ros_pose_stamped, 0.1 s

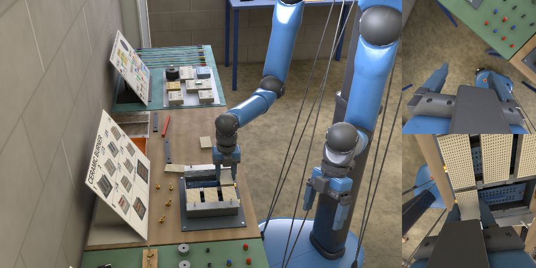R 433 -2 896, 0 -1 -100, 95 -31 0, 45. L 349 416 1050, 23 18 -96, 18 -97 -14, 94. Base. Camera 932 1017 1841, -31 -77 -56, -92 39 -2
right_pose: {position: {x: 0.4329, y: -0.0022, z: 0.8956}, orientation: {x: 0.811, y: 0.585, z: -0.002, w: 0.002}}
right_gripper: {position: 0.0448}
left_pose: {position: {x: 0.3489, y: 0.4162, z: 1.0504}, orientation: {x: -0.986, y: -0.081, z: -0.126, w: 0.080}}
left_gripper: {position: 0.0940}
base: {forward: 0.0000, left: 0.0000, turn_left: 0.000}

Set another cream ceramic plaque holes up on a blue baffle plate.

right_pose: {position: {x: 0.4330, y: -0.0021, z: 0.8923}, orientation: {x: 0.811, y: 0.585, z: -0.001, w: 0.002}}
right_gripper: {position: 0.0353}
left_pose: {position: {x: 0.3488, y: 0.4161, z: 1.0505}, orientation: {x: -0.986, y: -0.081, z: -0.126, w: 0.080}}
base: {forward: 0.0001, left: 0.0001, turn_left: 0.000}
